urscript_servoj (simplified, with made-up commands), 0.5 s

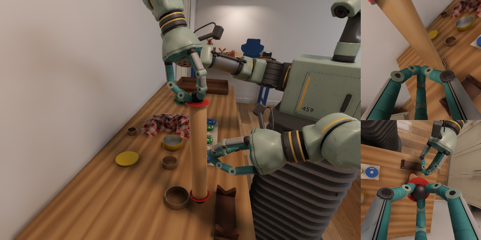R joints 106 43 -69 71 -116 137 162, 536 -245 359, 1 46 -89, 99 12 7, 21, tips 0 -21 147, 15 9 146, -14 9 145. L joints 84 17 -78 92 -102 45 -114, 555 -163 229, 20 -86 -47, -98 -17 -10, 0, tips 0 8 147, 6 -3 148, -6 -3 148. Torso joints 322. Base. Camera 897 -1 513, -69 -56 -46, -64 77 3
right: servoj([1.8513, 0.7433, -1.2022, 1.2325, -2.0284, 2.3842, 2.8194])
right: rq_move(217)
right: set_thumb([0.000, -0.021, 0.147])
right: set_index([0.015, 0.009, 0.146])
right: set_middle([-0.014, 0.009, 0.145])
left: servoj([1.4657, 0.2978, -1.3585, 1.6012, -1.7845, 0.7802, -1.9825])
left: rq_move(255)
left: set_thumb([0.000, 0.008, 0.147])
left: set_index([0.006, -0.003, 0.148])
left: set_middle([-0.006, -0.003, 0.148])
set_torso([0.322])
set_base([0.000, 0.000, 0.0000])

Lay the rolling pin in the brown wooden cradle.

right: servoj([1.8524, 0.7439, -1.2010, 1.2313, -2.0272, 2.3850, 2.8187])
right: rq_move(244)
right: set_thumb([0.000, -0.001, 0.137])
right: set_index([-0.002, -0.011, 0.132])
right: set_middle([-0.001, -0.001, 0.138])
left: servoj([1.4658, 0.2981, -1.3586, 1.6021, -1.7852, 0.7800, -1.9815])
left: set_thumb([0.000, 0.004, 0.145])
left: set_index([0.001, 0.001, 0.145])
left: set_middle([-0.001, 0.000, 0.145])
set_base([0.000, 0.000, 0.0001])
